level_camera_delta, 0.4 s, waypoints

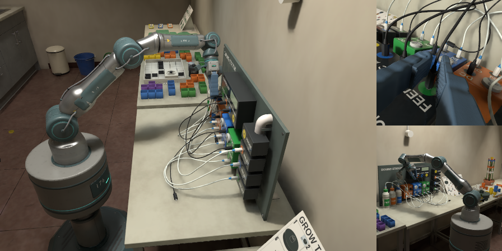R 120 582 1098, 8 81 -58, -6 58 81, 12. Base. Camera 849, 0 56 83, 100 -1 0

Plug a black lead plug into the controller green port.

R511499501500500499488 B500500500
